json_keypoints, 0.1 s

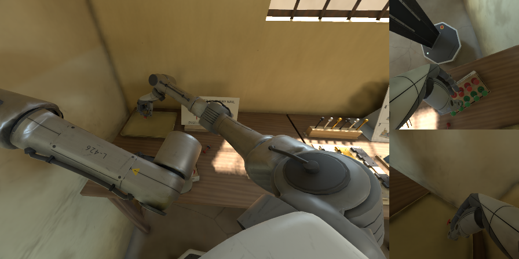R 828 -194 871, 1 18 -98, 60 79 15, 0, tips 19 45 122, 20 57 123, 7 48 70, -11 45 62. L 386 -145 944, 74 -31 -60, 56 -23 80, 20, tips 16 -33 134, 25 -69 136, 7 -69 135, -11 -43 71. Base. Head -34 43. Camera 126 -47 1388, 60 -41 -69, -57 -82 0
{"right": {"points": [827.5, -216.1, 989.0, 822.4, -202.0, 869.6, 834.3, -186.2, 872.6], "thumb": [18.8, 45.4, 121.9], "index": [19.5, 57.4, 122.6], "middle": [7.1, 48.2, 69.8], "ring": [-10.7, 45.1, 62.3]}, "left": {"points": [297.3, -108.6, 1016.0, 397.0, -149.8, 959.7, 374.9, -140.7, 928.0], "thumb": [15.6, -32.7, 134.3], "index": [25.3, -68.5, 135.6], "middle": [6.7, -68.6, 135.2], "ring": [-11.1, -43.2, 71.4]}, "base": [0.0, 0.0, 0.000], "head": [-0.601, 0.750]}

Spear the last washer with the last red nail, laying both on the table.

{"right": {"points": [786.6, -236.1, 998.3, 778.9, -220.6, 879.2, 791.0, -204.9, 882.1], "thumb": [18.3, 49.4, 119.9], "index": [19.6, 55.3, 121.1], "ring": [-10.7, 46.1, 61.3]}, "left": {"points": [296.6, -110.4, 1016.1, 400.6, -152.7, 965.7, 370.2, -140.3, 922.2], "thumb": [14.1, -23.5, 134.3], "index": [25.3, -77.7, 135.6], "middle": [6.7, -77.7, 135.2], "ring": [-11.1, -43.3, 71.2]}}
